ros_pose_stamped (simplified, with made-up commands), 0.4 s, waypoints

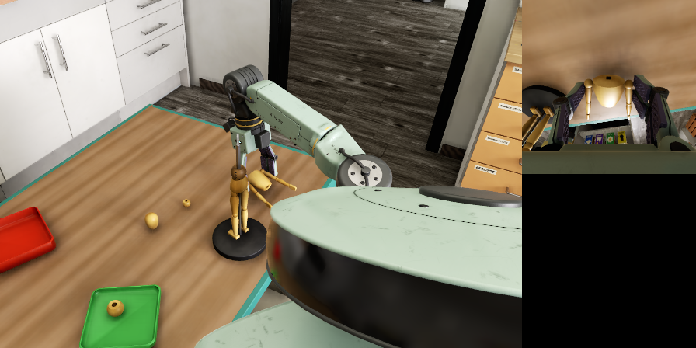R 820 -84 49, -15 -9 -98, 49 -87 0, 77. Base. Camera 2 191 741, 74 -26 -62, -32 -95 1
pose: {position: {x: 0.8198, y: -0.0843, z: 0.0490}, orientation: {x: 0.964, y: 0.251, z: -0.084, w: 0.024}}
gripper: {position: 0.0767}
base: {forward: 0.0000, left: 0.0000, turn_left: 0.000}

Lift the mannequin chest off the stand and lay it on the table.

pose: {position: {x: 0.8198, y: -0.0843, z: 0.0370}, orientation: {x: 0.965, y: 0.251, z: -0.076, w: 0.020}}
gripper: {position: 0.0671}
base: {forward: -0.0002, left: 0.0003, turn_left: -0.001}
